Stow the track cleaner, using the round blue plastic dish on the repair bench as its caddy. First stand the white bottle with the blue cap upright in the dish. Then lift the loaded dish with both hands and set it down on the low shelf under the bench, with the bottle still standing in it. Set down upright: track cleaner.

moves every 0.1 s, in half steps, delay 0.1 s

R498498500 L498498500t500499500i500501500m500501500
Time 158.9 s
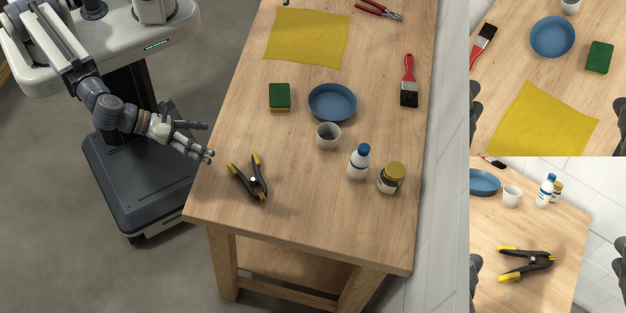C558 R471755422590543495514459410126t500425646i512574647m488574647e401729446 L544734533523588458404514476126t500575645i512426647m488426647e507691558

L499500494500498500500t500491500i500509500m500509500
L500504484498496500500t500488500i500512500m500512500
L503512464496492497500t500489500i500511500m500511500
L506522444496488497500t500492500i500511500m500511500
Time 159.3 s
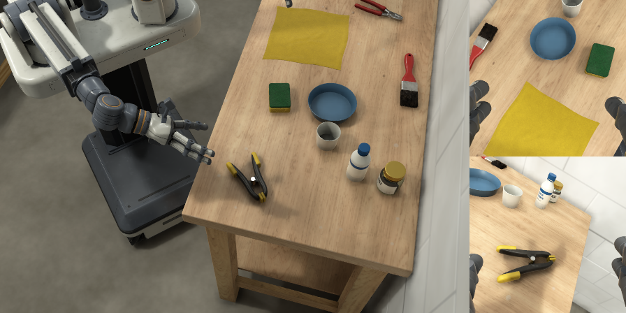C558 R471755422590543495514459410126t500425646i512574647m488574647e401729446 L545735531524587458404514474112t500565646i512436647m488436647e507691557

L508532418494482497500t500493500i500511500m500511500
L511538398490476497500t500494500i500509500m500509500
L512544387489474494500t500494500i500504500m500504500
L513546383487476494500t500497500i500499500m500499500
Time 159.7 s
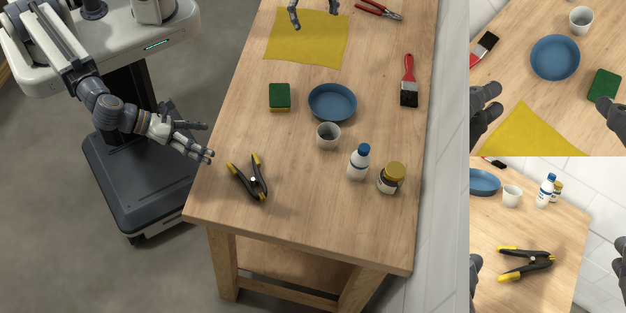C558 R471755422590543495514459410126t500425646i512574647m488574647e401728446 L547742514532585458409514461092t500557646i512448647m488448647e505698545

L513546381487476494500t500496501i500507500m500507500
L514544379484476496500t500500499i500502500m500502500
L514544379484478496500t500498500
L513546381482478495500t500485499i500510500m500510500
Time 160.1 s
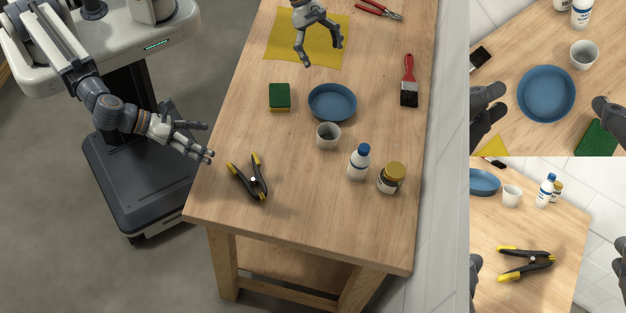C558 R471755422590543495514459410126t500425646i512574647m488574647e401728446 L551752489542580456418513445086t500554646i512451647m488451647e503708527

L513546381483480493500t500498500i500499500m500499500
L513544381481480493500
L513544381481482493500
L513544383479484495500
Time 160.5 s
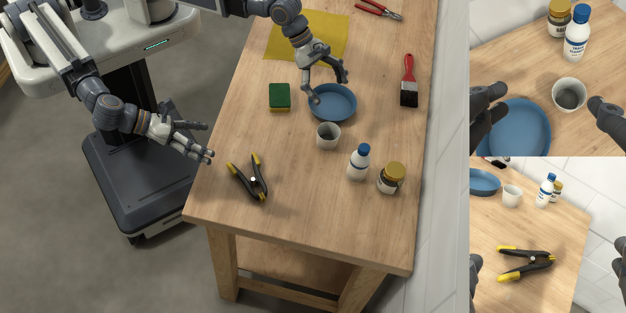C558 R471755422590543495514459410126t500425646i512574647m488574647e401728446 L554762465551573454427508432081t500550646i512451647m488451647e502718508

L512538393480488495500
L509532408482490495500
L508522432486492496500
L504514458490496497500
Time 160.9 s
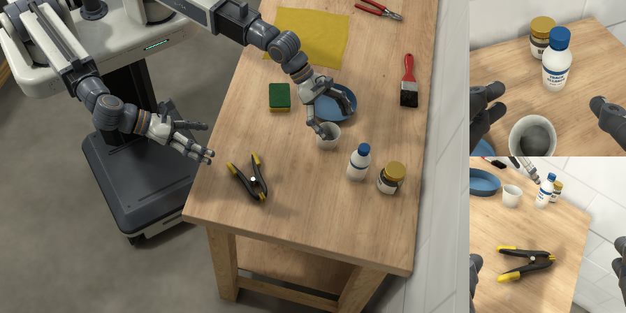C558 R471755422590543495514459410126t500425646i512574647m488574647e401728446 L557770444557565450433501426084t500551646i512450647m488450647e502728491

L501506480
L499502494
hold
hold
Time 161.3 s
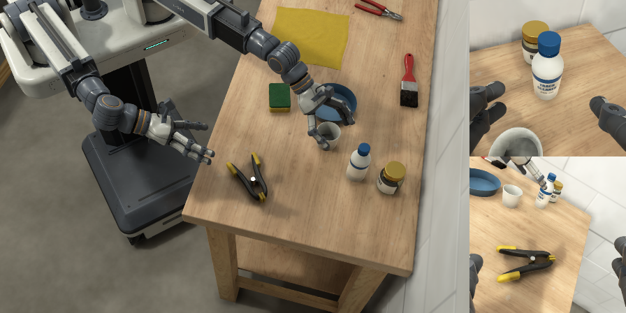C558 R471755422590543495514459410126t500425646i512574647m488574647e401728446 L557771439558563449434500425084t500551646i512450647m488450647e503732487

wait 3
L500492502
hold
hold
L498498502
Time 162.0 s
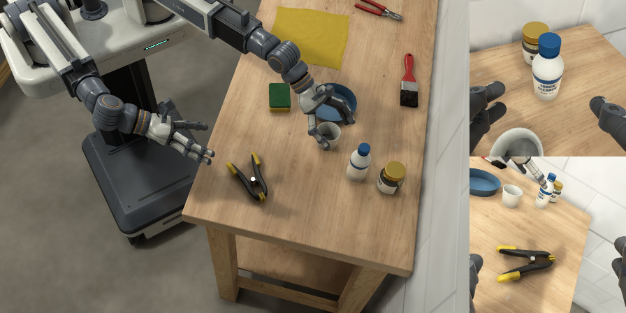C558 R471755422590543495514459410126t500425646i512574647m488574647e401728446 L558771439558563449434500425084t500551646i512450647m488450647e503731487

hold
Lt500496500i500504500m500504500
L505502497
L511510492t500496500i500504500m500504500
L521522481t500497500i500504500m500504500
L530534472i500504500m500504500
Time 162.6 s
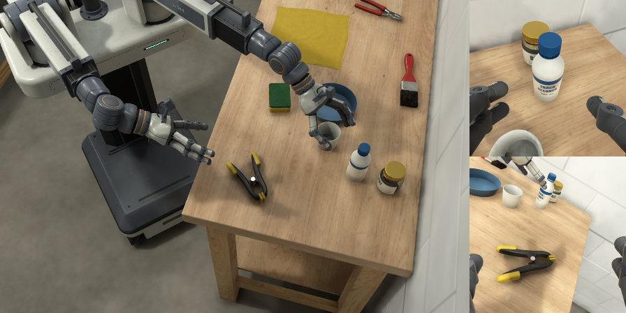C558 R471755422590543495514459410126t500425646i512574647m488574647e401728446 L559772439558563449434500425077t500548646i512453647m488453647e504732486

L540546463t500498500
L544548460t500498500
L542546464t500497500i500503500m500503500
L535536469t500489499i500510499m500510499
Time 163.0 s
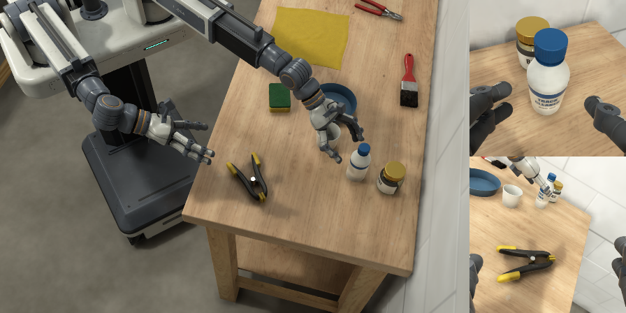C558 R471756422590543495514459410126t500425646i512574647m488574647e401728446 L566781432558563449434500425072t500545646i512457647m488457647e512740479

L523526479t500496500i500503500m500503500
L514512488t500502500i500497500m500497500
L505504495
hold
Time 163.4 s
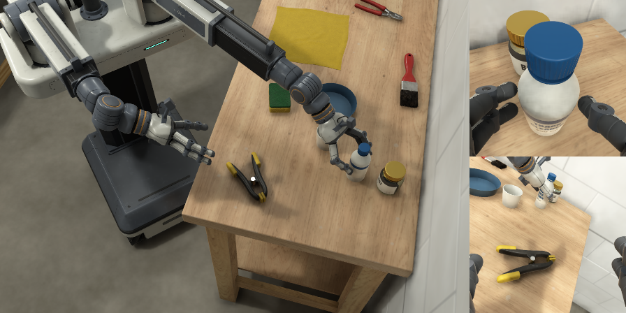C558 R471756422590543495514459410126t500425646i512574647m488574647e401728446 L572787427558563449434500425062t500540646i512461647m488461647e518745474

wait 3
Rt500501500i500499500m500499500 Lt500499500i500501500m500501500
R501498504t500509500i500491500m500491500 Lt500495500i500505500m500505500
R503498505502500500500t500512500i500488500m500488500
R509500507506502501500t500511500i500489500m500489500 Lt500495500i500505500m500505500
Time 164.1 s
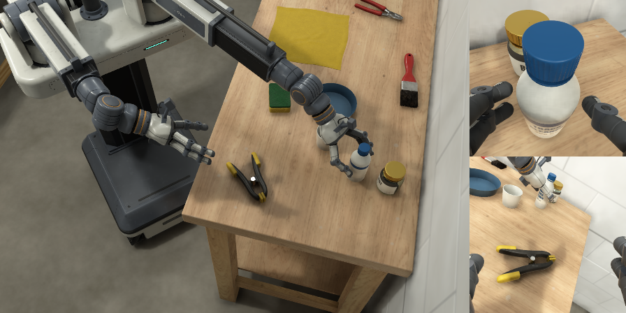C558 R471756422590543495514459410126t500428646i512571647m488571647e401729446 L572787426558563449434500425067t500542646i512458647m488458647e518745474

R513500510508502503500t500508499i500490499m500490499 Lt500495500i500505500m500505500
R518504515510502503500t500506500i500489500m500489500 Lt500495500i500505500m500505500
R522504515512504504500t500506500i500489500m500489500 Lt500495500i500505500m500505500
R529506520513506506500t500506500i500488500m500488500 Lt500495500i500505500m500505500
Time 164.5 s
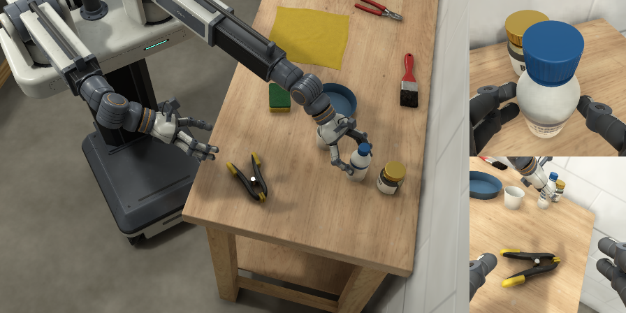C558 R474756424589545496514464408098t500441646i512556647m488556647e404728446 L572787426558563449434500425055t500536646i512464647m488464647e518745474

R535506523515506506500t500507500i500489500m500489500 Lt500495500i500505500m500505500
R541508526519506507500t500508500i500489500m500489500 Lt500494500i500505500m500505500
R545510527521508509500t500508500i500495500m500495500 Lt500497499i500502499m500502499
R548510531521508509500t500509500i500495500m500495500 Lt500492498i500505499m500505499
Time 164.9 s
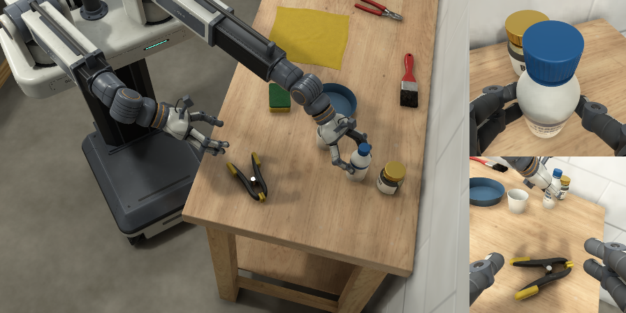C558 R481758428587549498512475404077t500448646i512543647m488543647e411728448 L572787426558563449434500425047t500532646i512468647m488468647e518745474

R550510534521510509500t500509500 Lt500488497i500509498m500509498
R550510534523510509500t500499500 Lt500486496i500511498m500511498
R550510532523512509500t500504499i500494499m500494499 Li500512498
R550512532521512509500t500501500i500499500m500499500 Lt500486497m500511498
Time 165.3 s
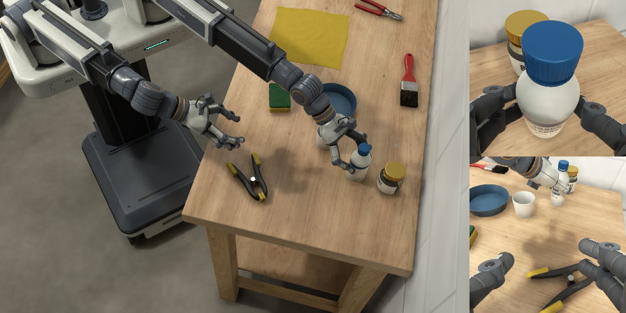C558 R491761435583556500506491401064t500457646i512538647m488538647e422727451 L572787426558563449434500425045t500531645i512469647m488469647e518745473

R550512532521512509500t500507499i500496499m500496499 L498494502
R550510532521514511500t500503500i500503500m500503500 L498486502
R552510532521514511500 L497472504
R552510534519514509500 L500450512500502500500
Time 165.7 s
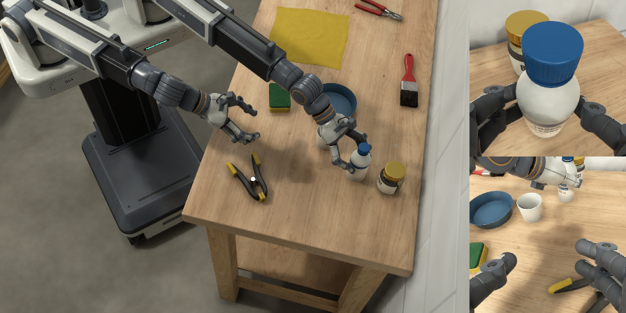C558 R502765441579562502497507400057t500461645i512535646m488535646e433727455 L572787426558563449434500425045t500531646i512469647m488469647e518745474

R550510534519516509500 L500430524498508500500
R550510532519516509500 L501422551500518500500
R550510532519516511500 L501422575500528500500
R550510534519518511500 L501436591500534500500
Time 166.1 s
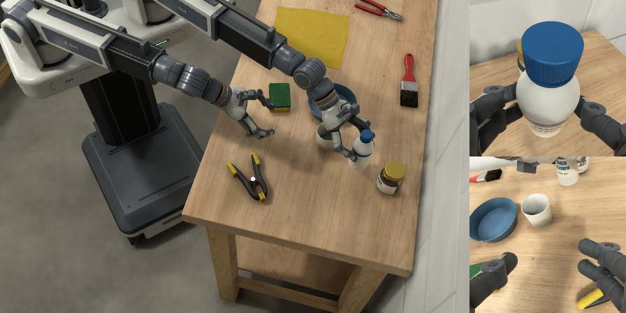C558 R513767447574567502485520403060t500461645i512538646m488538646e446726459 L573775431555563445430500429045t500531646i512469647m488469647e519735480

R550510534519518509500 L496450596500538498500
R550510532517518509500 L488462595500542498500
R548510529515518508500 L484466595498542500500
R543506526515518508500 L480474596498542500500
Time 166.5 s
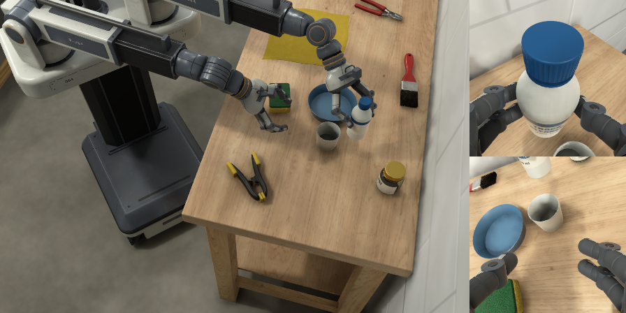C558 R523771454569572502472530409060t500461645i512538646m488538646e458726463 L572765450540563433414500449045t500531646i512469647m488469647e525727502

R537506524513516506500 L478486598500542500500
R531504521511514506500 L475508601502540500500
R526504516507512505500 L475530599502536500500
R520502513508508503500 L478546582500528500500
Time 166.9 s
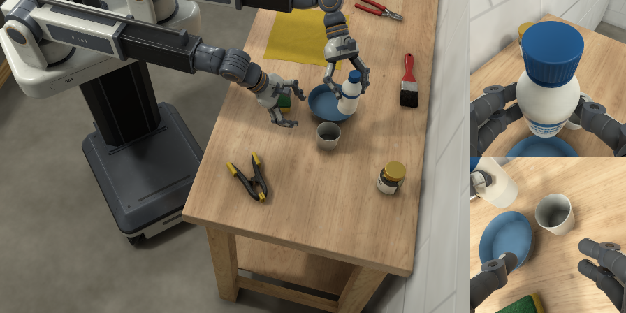C558 R532773459566575501460536416060t500461645i512538646m488538646e468726467 L567763469519562424403500476045t500531646i512469647m488469647e531725522

R515502510506506501500 L483554558500520500500
R509500507504506501500 L489544531
R503498505 L494530515502504500500
R500498502 L495514505
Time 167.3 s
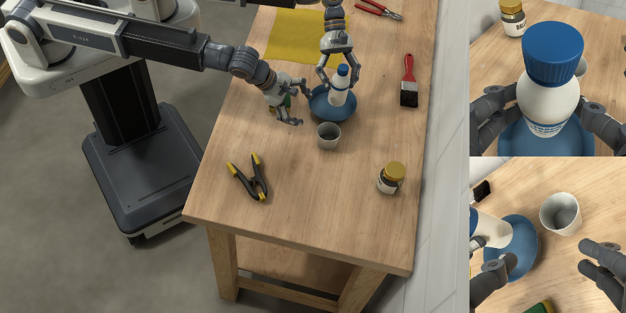C558 R536774461564577501454539420060t500461645i512538646m488538646e473726469 L564773482508562422400500491045t500531646i512469647m488469647e534733534

R498498500500500500500
hold
hold
hold
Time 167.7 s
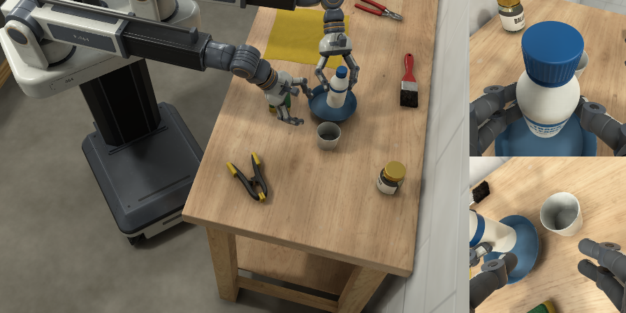C558 R536774461564577501454539420060t500461645i512538646m488538646e473726469 L563775483507563422400500491045t500531646i512469647m488469647e534735534

hold
R494494501 L496494499
hold
R496494501
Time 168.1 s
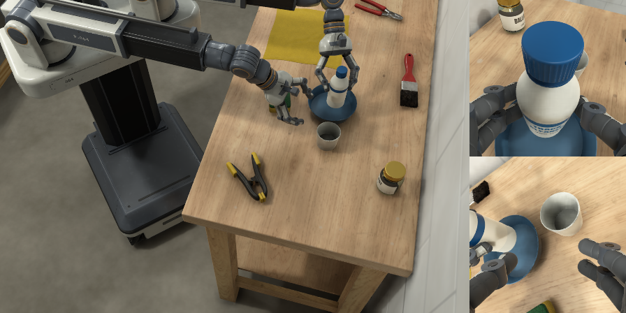C558 R536774461564577501454539420060t500461645i512538646m488538646e473726470 L563775483507563422400500491045t500531646i512469647m488469647e534735534

L496496499
hold
Rt500502500i500498500m500498500
Rt500511500i500489500m500489500 L498498500
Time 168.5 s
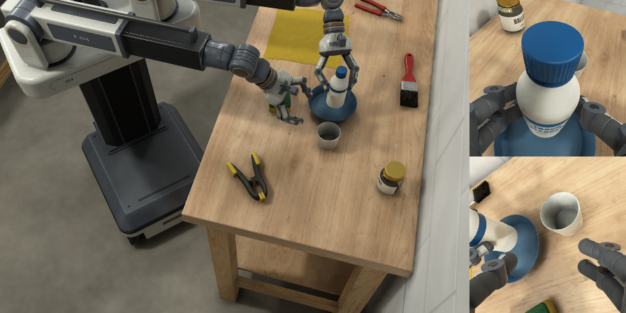C558 R536774461564577501454539420060t500461645i512538646m488538646e473726470 L563775482507563422400500491045t500531646i512469647m488469647e534735534

Rt500512500i500488500m500488500 L498504502
Rt500512500i500488500m500488500 L498512502
Rt500502500i500499500m500499500 L500518502
Rt500506498i500496499m500496499 L500528502
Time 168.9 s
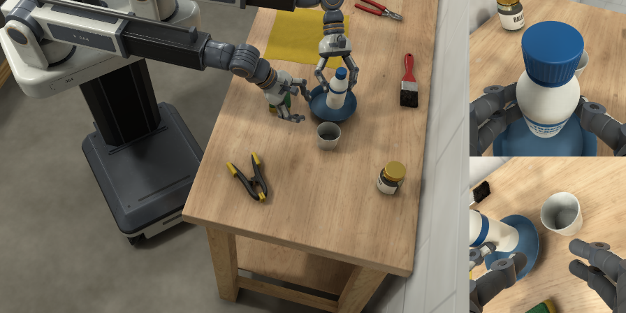C558 R536773461564577501454539420038t500472645i512527646m488527646e473726470 L563776482507563422400500491045t500531646i512469647m488469647e534736534

Rt500503500i500496500m500496500 L500534502502500500500
Rt500505499i500496499m500496499 L500532502
Rt500508498i500494499m500494499 L498528500
Rt500499500i500500501m500500501 L498520500
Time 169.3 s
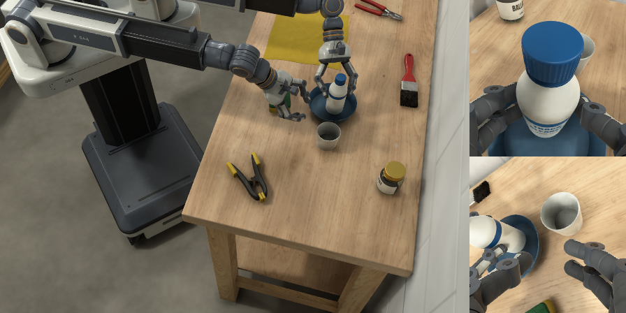C558 R536774461564577501454539420030t500477645i512523646m488523646e473726470 L564783483507563423400500491045t500531646i512469647m488469647e535741534

Rt500503500i500497500m500497500 L498510500
Rt500498502i500501501m500501501 L498502502
Rt500498501 L496500501
hold
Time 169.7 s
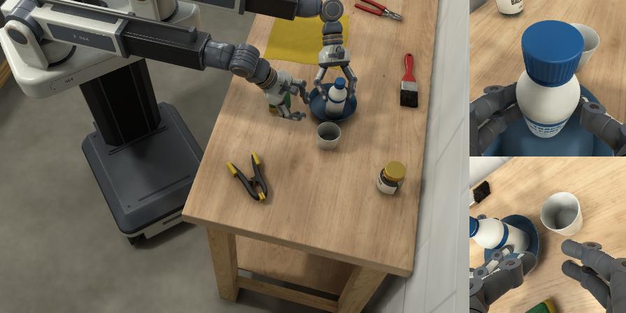C558 R536773461564577501454539420024t500480645i512521646m488521646e473726470 L564786483507563423400500491045t500531646i512469647m488469647e535744534

hold
L498496500
hold
hold
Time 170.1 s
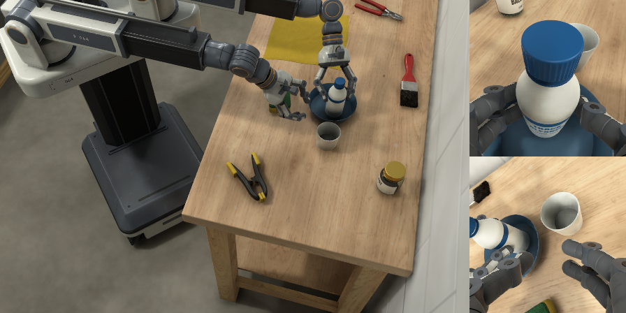C558 R536774461564577501454539420028t500477645i512522647m488522647e473726470 L564786483507563423400500491045t500531646i512469647m488469647e535744534

hold
hold
hold
hold
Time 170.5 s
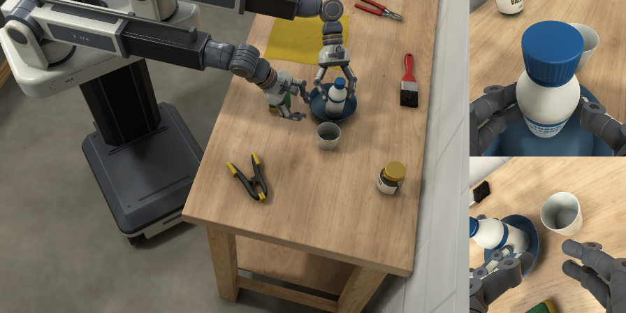C558 R536773461564577501454539420028t500477645i512522647m488522647e473726470 L564786483507563423400500491045t500531646i512469647m488469647e535744534

hold
Lt500489497i500509498m500509498
Lt500496499i500503499m500503499
Lt500501500i500499500m500499500
Lt500502500i500498500m500498500
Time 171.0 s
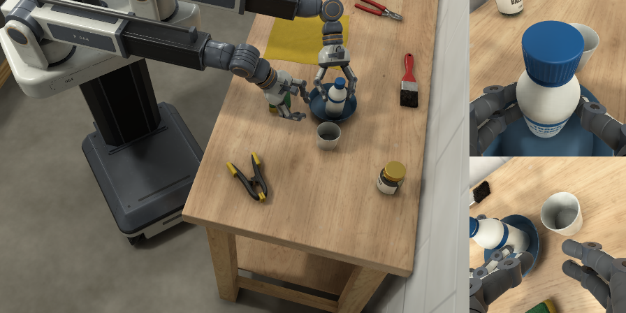C558 R536773461564577501454539420028t500477645i512522647m488522647e473726470 L564786483507563423400500491046t500532646i512469647m488469647e535744534

Lt500503500i500497500m500497500
Lt500504500i500496500m500496500
Lt500507500i500493500m500493500
Li500495500m500495500
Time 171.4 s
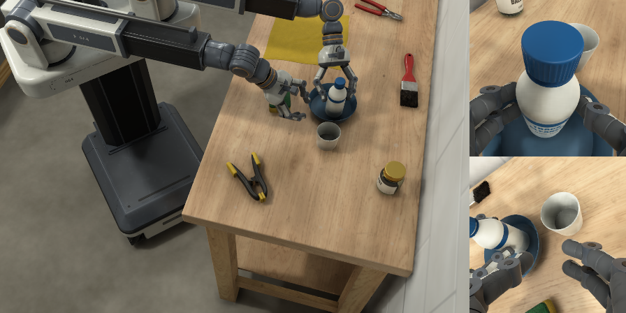C558 R536773461564577501454539420028t500477645i512522647m488522647e473726470 L564786483507563423400500491053t500535646i512465647m488465647e535744534

hold
hold
hold
L497498508
R498498502 L497500518
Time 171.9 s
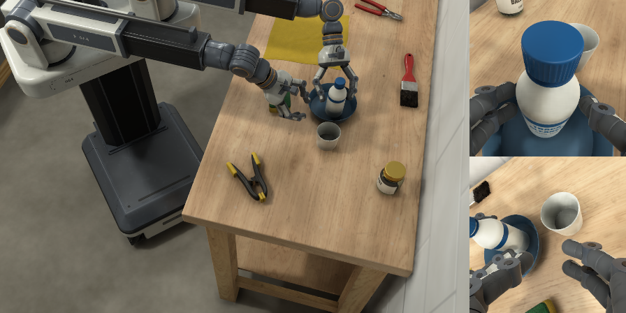C558 R536773461564577501454539420028t500477645i512522647m488522647e473726470 L564786483507563423400500491062t500540646i512461647m488462647e535744534

R501502504 L499498534499502504500
R506506511 L503494547501504508500
R516512518 L516492555500508514500
R521518525 L529490553499512520500
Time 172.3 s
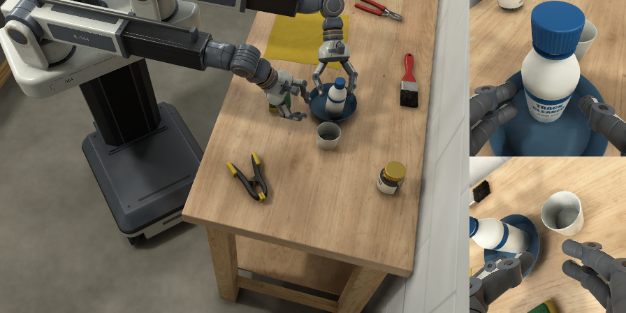C558 R536774462564577501454539420028t500477645i512522647m488522647e474727470 L564787489504564423400497492062t500540646i512461647m488461647e537744539

R524522530502500500500 L544488531499514524500
R526522530 L554488504498514526500
R524520528 L557490484499512522500
R519518523 L552490477498508516500
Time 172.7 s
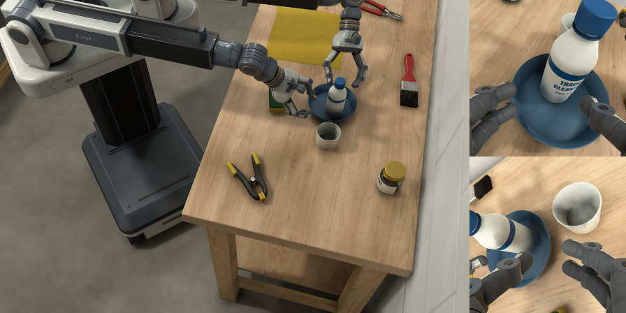C558 R542779468564577501454539421028t500477645i512522647m488522647e479730475 L572785495487562423402481501062t500540646i512461647m488461647e555744544

R512512518 L537490483499504508500
R508506513 L523492493
R503502507 L510494499
L502496500500500500500
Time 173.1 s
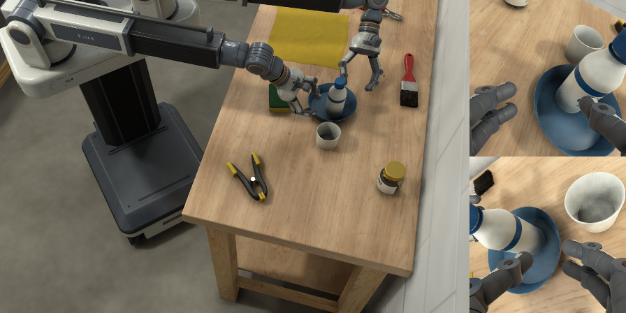C558 R545783472564577501454539421028t500477645i512522647m488522647e482733478 L580784492479560423404474506062t500540646i512461647m488461647e568744541

hold
hold
R500500500 L496500497t500492500i500508500m500508500
R502504500 L497504495t500488500i500512500m500512500
R504512501 L495508493t500488500i500512500m500512500
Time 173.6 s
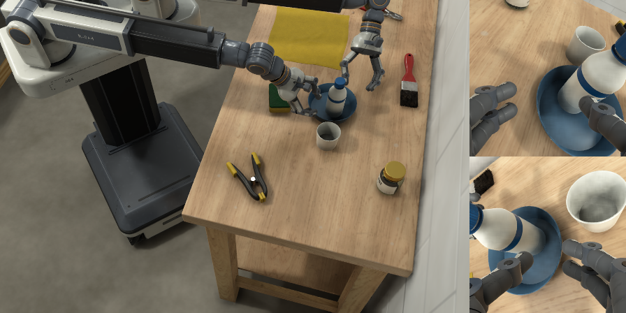C558 R545783472564577501454539421028t500477645i512522647m488522647e482734478 L581784492479560423404474506059t500539646i512462647m488463647e569744541

R506518501 L496514489t500492500
R510526501 L494522485t500495499i500504499m500503499
R512532500 L494528485t500497500i500503500m500503500
R510536499 L494532487t500497499i500502499
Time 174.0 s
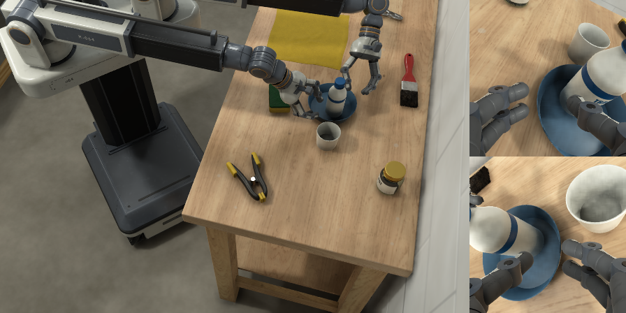C558 R547787472564577501454539421028t500477645i512522647m488522647e484737478 L580788490479560423404474505036t500527646i512474647m488474646e568747539

R508538501 L494534487t500493498i500506499m500505499
R506532501 L496528489t500499500i500501500m500501500
R504524501 L495522493t500495499i500504499m500504499
R500516500 L496514497t500501501i500500501m500501501
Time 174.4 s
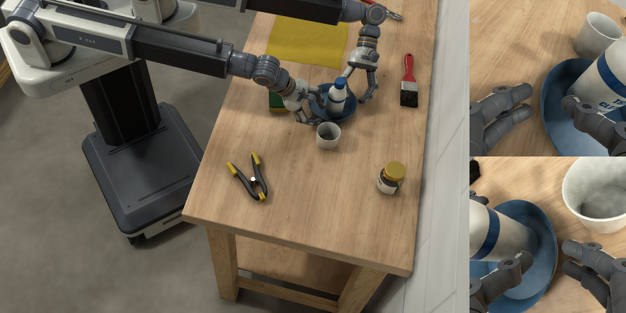C558 R550795472564577501454540421028t500477645i512522647m488522647e486744478 L580795487479560423404474506027t500522644i512478646m488477646e568753537

R498508500 L496508499498500500500t500497500i500502500m500503500
R498502500 L498502500t500502501i500499501m500500501
L498498502500500500500m500499500
hold
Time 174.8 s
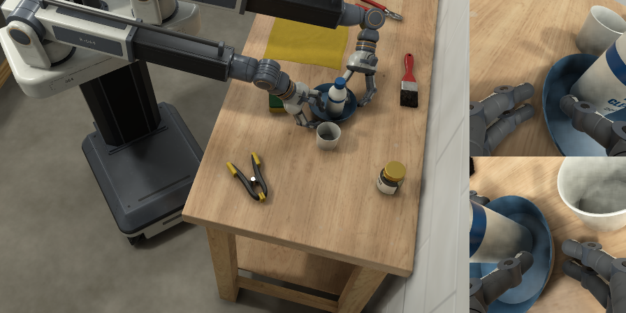C558 R550798472564577501454539421028t500477645i512522647m488522647e487746478 L579797487479559422404474506025t500521645i512479646m488479646e568756536

hold
Rt500504500i500496500m500496500 Lt500496500i500504500m500504500
Ri500495500m500495500 Li500505500
Rt500504500i500495500m500495500 Lt500495500i500505500m500504500
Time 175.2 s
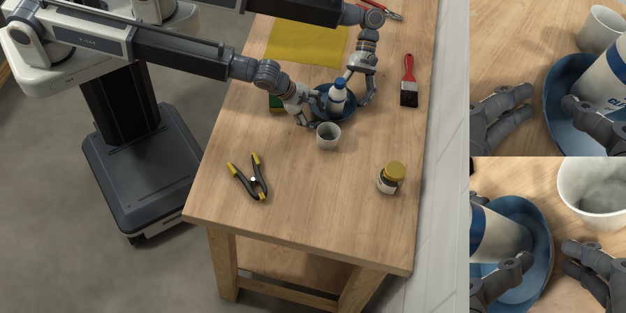C558 R550798472564577501454539421025t500479645i512520647m488520647e487746478 L579797487479560423404474506024t500521645i512479647m488480646e568756536

Rt500504500i500495500m500495500 Lt500495500i500505500m500505500
Rt500504500i500495500m500495500 Lt500496500i500505500m500505500
Rt500504500i500495500m500495500 Lt500495500i500505500m500505500
Rt500504500i500495500m500495500 Lt500496500i500505500m500505500
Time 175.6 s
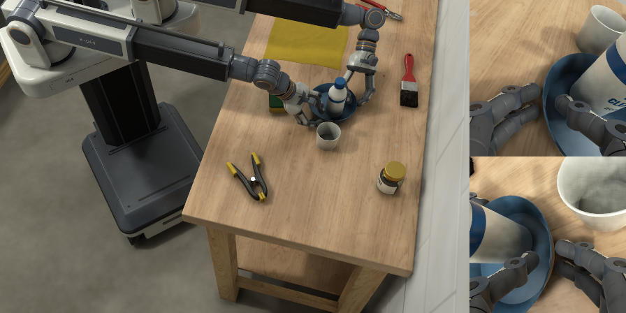C558 R550798472564577501454539421014t500484645i512515647m488515647e487746478 L579797487479560423404474506013t500515645i512485647m488485646e568756536

Rt500504500i500495500m500495500 Lt500496500i500505500m500505500
Rt500504500i500495500m500495500 Lt500496500i500505500m500505500
Rt500504500i500494500m500495500 Lt500496500i500506500m500505500
Rt500504501i500500499m500495500 Lt500496500i500500499m500505500
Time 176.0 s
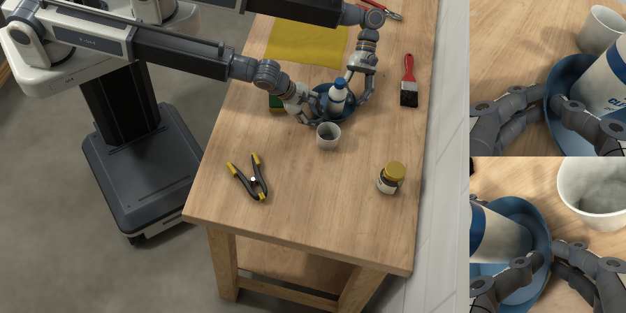C558 R550798472564577501454539421004t500488645i512510647m488509647e487746478 L580797487479560423404474506003t500510645i512490647m488490647e568756536

Rt500504500i500501499m500499499 Lt500496500i500499499m500500499
Rt500505500m500500499 Lt500497498i500505498m500503498
R498488502t500504497i500493498m500495497 L496490499t500492496i500510497m500508497
R496478501t500509495i500489497m500489496 L496478501t500488493i500514495m500513495
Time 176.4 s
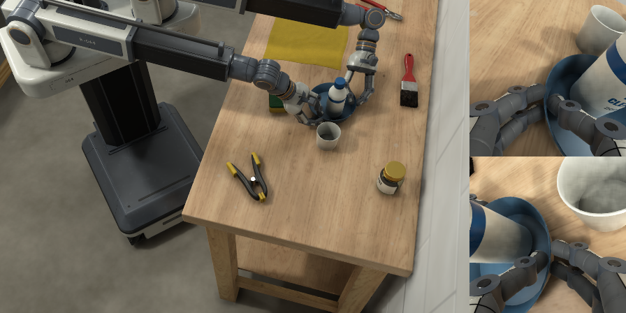C558 R550798472564577501454539421000t500492646i512510646m488509647e487746478 L579797487479560423404474506000t500507645i512491646m488491646e568756536

R487462504t500512493i500486495m500485494 L487462504i500512495
R475450508t500511494i500490496m500488495 L475448504500502500500t500487494
R452440507500502500500t500513494i500490496m500488495 L453438503500504500500
R431434504500504500500t500513493 L434434498500504500500
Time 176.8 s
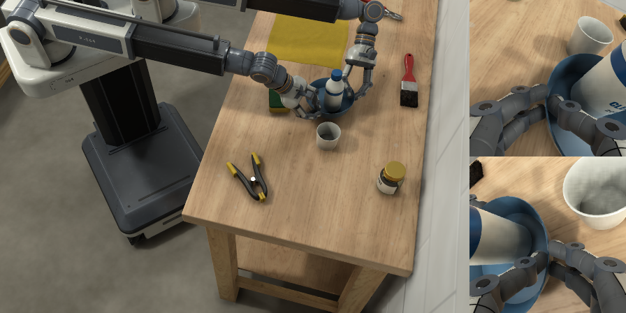C558 R547791473564577501453539421000t500492645i512507646m488506646e484741478 L577790487479560423404474506000t500507645i512493646m488493646e566750537

R410442491500506500500 L413442485500506500500
R400452479500506500500 L401454473500506500500
R394470464500504500500 L397468459500506500500
R395480454500504500500 L396478451
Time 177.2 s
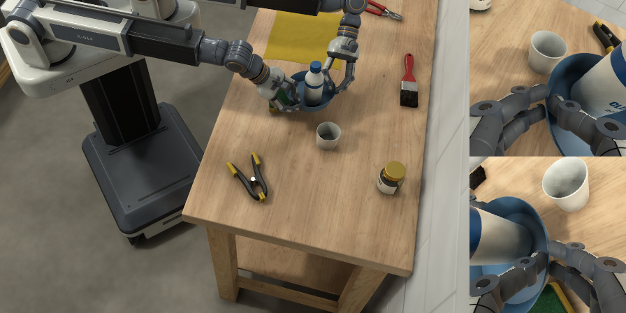C558 R529780470564577498450539423000t500493645i512507646m488506646e468732479 L559780484476560424404474510000t500507645i512493646m488493646e551741534

R397490445500504500500 L399488441498506502500
R399496441500504500500 L402496437
R402502437500504500500 L405502432500504500500
R405506434 L405502432500504500500
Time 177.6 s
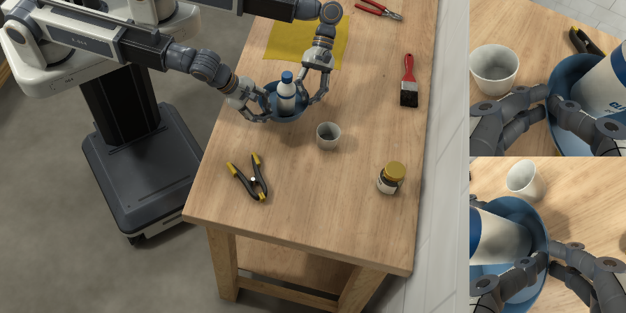C558 R508778459564577496448539424000t500492645i512507646m488506646e449730472 L539778471474559424404473512000t500507645i512493646m488493646e533739525

R405506432500504500500 L405504430500504500500
R407506432 L407506430500504500500
R407506432500504502500 L407506430500504500500
R407506432 L407506430498504500500
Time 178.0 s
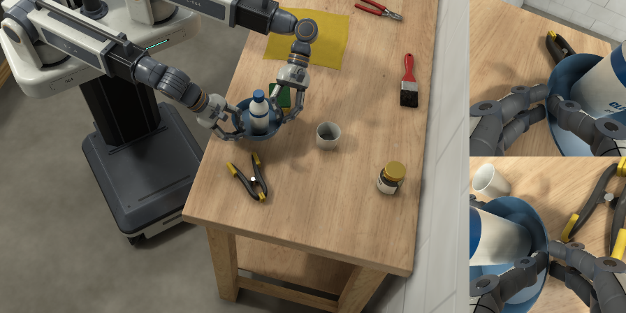C558 R489780445564577495446539425000t500492645i512507646m488506646e431731463 L520780457472560425405474515000t500507645i512493646m488493646e517740514

R405506434500504500500 L407504430498504500500
R404506436500504500500 L405504432500504500500
R404506438 L405504434500504502500
R402506437500502502500 L404504436
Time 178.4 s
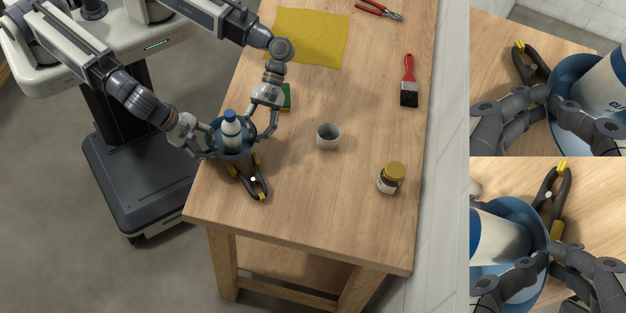C558 R470782431563577493444539427000t500493645i512507646m488506646e416733454 L501781442470560426405474517000t500507645i512493646m488493646e501741503

R401504441500504500500 L402504439500504500500
R399504443 L399502441
R397506447500502500500t500512494i500489495 L399504445
R397508447500502502500 L397506447498502500500
